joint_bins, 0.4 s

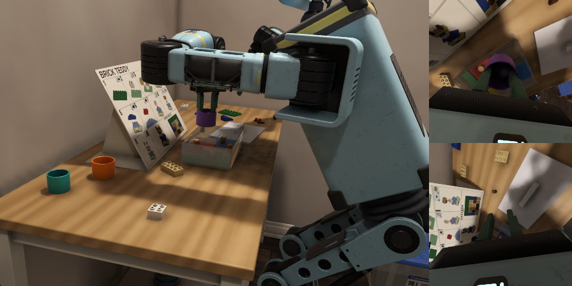R joints 116 51 -69 141 -105 95 -51, 424 -173 177, 43 12 -90, -60 -70 -38, 29. L joints 122 17 -85 106 -88 95 59, 438 18 122, 0 1 -100, -51 -86 -1, 38. Torso joints 331. Base. Camera -87 1013 395, 42 -85 -32, -89 -46 7

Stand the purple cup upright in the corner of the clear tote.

128 128 128 128 128 128 128 66 126 116 127 117 125 126 130 96 128 128 128 128
